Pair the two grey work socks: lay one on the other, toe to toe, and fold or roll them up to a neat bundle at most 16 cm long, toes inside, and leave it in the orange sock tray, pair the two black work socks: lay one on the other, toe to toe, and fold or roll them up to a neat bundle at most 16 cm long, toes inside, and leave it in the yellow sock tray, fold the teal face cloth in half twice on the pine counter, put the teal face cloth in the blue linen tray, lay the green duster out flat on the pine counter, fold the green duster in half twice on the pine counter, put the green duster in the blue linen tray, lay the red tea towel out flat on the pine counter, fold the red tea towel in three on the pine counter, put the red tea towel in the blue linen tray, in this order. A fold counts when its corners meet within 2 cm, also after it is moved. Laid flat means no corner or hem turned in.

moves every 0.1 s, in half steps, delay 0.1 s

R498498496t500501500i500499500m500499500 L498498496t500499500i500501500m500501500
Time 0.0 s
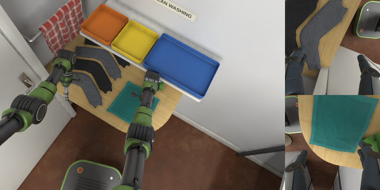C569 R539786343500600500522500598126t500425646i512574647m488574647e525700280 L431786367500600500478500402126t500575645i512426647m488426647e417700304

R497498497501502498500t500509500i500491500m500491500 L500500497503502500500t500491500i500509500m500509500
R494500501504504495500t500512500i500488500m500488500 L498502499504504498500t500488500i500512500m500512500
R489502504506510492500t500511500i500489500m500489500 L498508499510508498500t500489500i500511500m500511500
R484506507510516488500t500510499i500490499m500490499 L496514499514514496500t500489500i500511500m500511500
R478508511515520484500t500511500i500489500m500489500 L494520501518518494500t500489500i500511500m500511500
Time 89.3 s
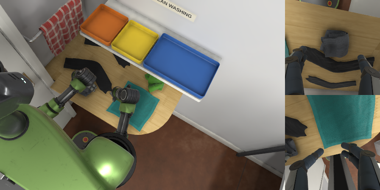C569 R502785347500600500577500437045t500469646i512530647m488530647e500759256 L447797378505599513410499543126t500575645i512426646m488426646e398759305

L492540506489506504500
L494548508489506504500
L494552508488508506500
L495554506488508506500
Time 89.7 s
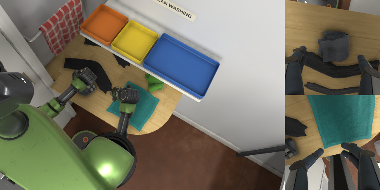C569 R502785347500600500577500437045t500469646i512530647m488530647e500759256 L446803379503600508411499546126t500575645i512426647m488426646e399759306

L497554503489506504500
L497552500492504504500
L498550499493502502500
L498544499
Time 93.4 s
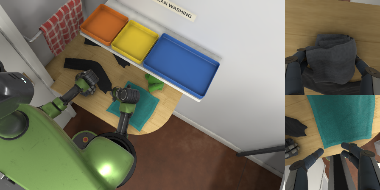C569 R502785347500600500577500437045t500469646i512530647m488530647e500759256 L445818380500600500413500549096t500556647i512442648m488443648e402759308

Lt500497500i500504500
Lt500497499i500503499m500504499
Lt500499499
hold
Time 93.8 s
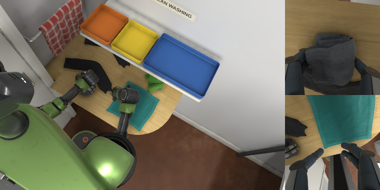C569 R502785347500600500577500437045t500469646i512530647m488530647e500759256 L445818380500600500413500549085t500550647i512448648m488449647e402759308

Lt500499499i500502499m500502499
Li500501500m500501500
Lt500502500i500499500m500499500
Lt500505500i500497500m500497500
Lm500497500
Lt500503499
hold
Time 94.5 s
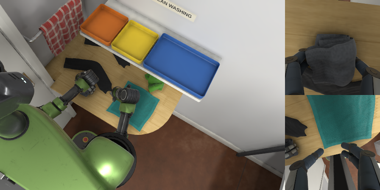C569 R502785347500600500577500437045t500469646i512530647m488530647e500759256 L445818380500600500413500549090t500554646i512447647m488447647e402759308

Lt500499500i500501500m500501500
Lt500494500i500505500m500505500
Lt500489500i500508500m500509500
Lt500488500i500509500m500510500
Lt500488500i500510500m500510500
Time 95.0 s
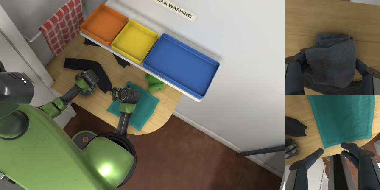C569 R502785347500600500577500437045t500469646i512530647m488530647e500759256 L445818380500600500413500549078t500547646i512452647m488453647e402759308

Li500508500m500508500
Lt500496500i500505500m500505500
Lt500503500i500499500m500499500
Lt500507500i500495500m500494500
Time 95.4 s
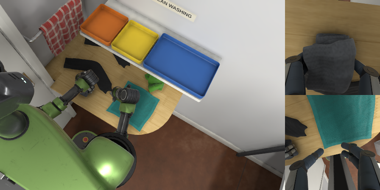C569 R502785347500600500577500437045t500469646i512530647m488530647e500759256 L445818380500600500413500549062t500539646i512460647m488461647e402759308

Lt500508500i500494500m500493500
hold
hold
Lt500497500i500502500m500502500
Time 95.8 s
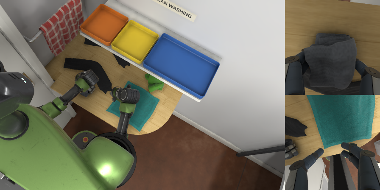C569 R502785347500600500577500437045t500469646i512530647m488530647e500759256 L445818380500600500413500549076t500547646i512454647m488454647e402759308

Lt500491500i500506500m500506500
Lt500487499i500509499m500510499
Lt500489499i500509499m500509499
Lt500491499i500509499m500509499
Li500507500m500507500
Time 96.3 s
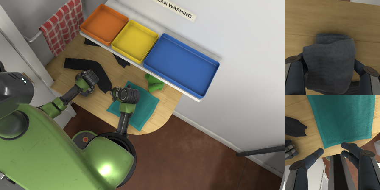C569 R502785347500600500577500437045t500469646i512530647m488530647e500759256 L445818380500600500413500549055t500535645i512463646m488463646e402759308

Li500504500m500504500
Lt500502500i500499500m500499500
Lt500507501i500495501m500495501
Lt500508501i500494501m500494501
